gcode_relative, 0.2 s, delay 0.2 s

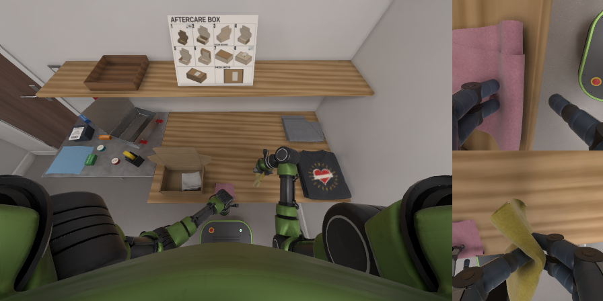R 408 -196 238, 9 -7 -99, 0 -100 7, 0, tips 0 -2 140, 12 9 145, -12 9 145. L 298 14 1, 42 1 -91, -91 0 -42, 53, tips 0 32 145, 12 -39 147, -12 -38 147. Base. Head 0 60. Camera 99 -1 1017, 50 0 -87, 0 -100 0

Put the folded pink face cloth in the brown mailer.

T2 G91 G1 X-3.8 Y-0.1 Z-0.9 A0.2 B-7.1 C0.1 S39.0
T2 M100 (thumb) 0.0 -3.5 0.1
T2 M100 (middle) 0.0 2.2 0.1
